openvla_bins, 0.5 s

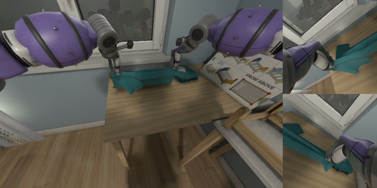R 184 -156 541, 0 73 69, -19 -67 71, 0, tips 15 37 124, 22 49 125, 3 47 125, -12 47 122. L -124 -115 496, -1 73 69, 20 67 -71, 1, tips 16 -34 125, 22 -49 125, 8 -50 126, -12 -47 122. Base. Head -12 42. Camera 1182, 0 -74 -67

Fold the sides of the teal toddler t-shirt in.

145 122 135 128 128 128 0 128 128 128 128 128 128 128 128 128 128 128 128 145 122 134 128 128 128 0 128 128 128 128 128 128 128 128 128 128 128 128 122 148 128 128 128
